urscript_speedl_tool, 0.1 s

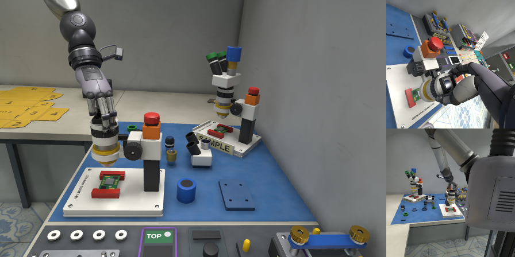R -175 222 497, 1 100 0, 53 0 -85, 49, tips 13 8 105, 20 70 105, 5 71 105, -9 36 47. Base. Camera 413, 3 42 91, 100 -7 0

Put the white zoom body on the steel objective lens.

speedl(in_tool([0.000, 0.004, 0.013, 0.00, 0.00, -0.10]), a=5)
rq_move(146)
set_thumb([0.000, 0.000, 0.000])
set_index([0.000, 0.000, 0.000])
set_middle([0.000, 0.000, 0.000])
set_ring([0.000, 0.000, 0.000])
set_base([0.000, 0.000, 0.00])
